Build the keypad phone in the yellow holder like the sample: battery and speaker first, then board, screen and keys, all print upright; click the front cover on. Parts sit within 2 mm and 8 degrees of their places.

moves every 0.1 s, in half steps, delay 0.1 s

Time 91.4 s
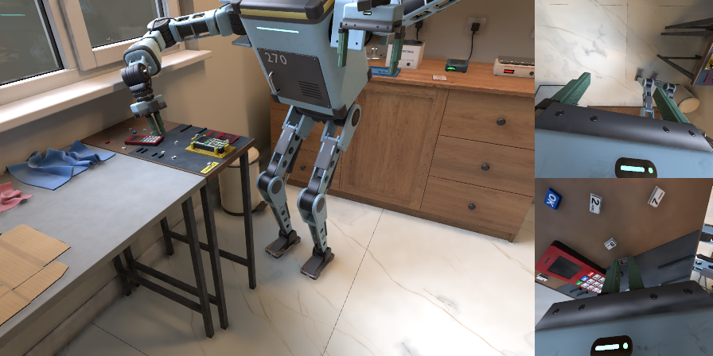C531 R398628545525596485564495577013e393555627 L551552447501600500425501566110e621502478

hold
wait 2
R501486498
R509470494500500502500
R528460479501498504500
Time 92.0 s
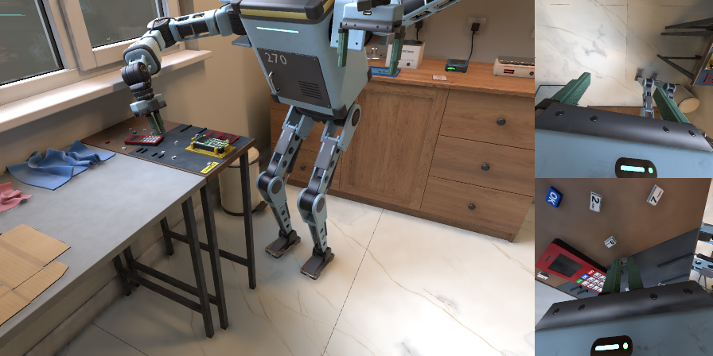C531 R398626545525596485564495577013e393554627 L551552447501600500425501566110e621502478

R552458462503496505500e493484463
R573456445504492509500e491484438
R587458437505490513500e493486421
R595472433506488515500e497492404
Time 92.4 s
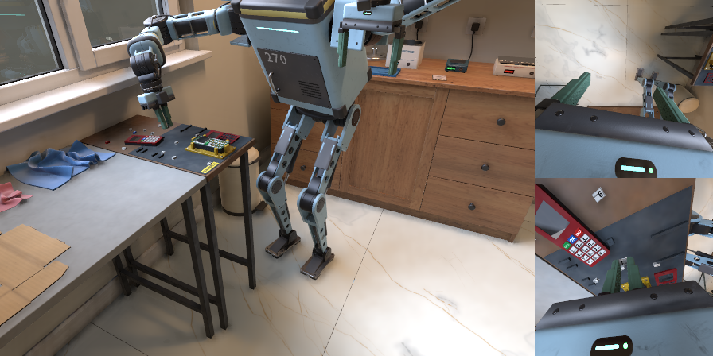C531 R410617536520597489561497579013e392551621 L551552447501600500425501566110e621502478

R596488431506488515500e505498387
R598498428506488515500e515502379
R599498428506490515500e526500374
R600500430506490515500e538500371
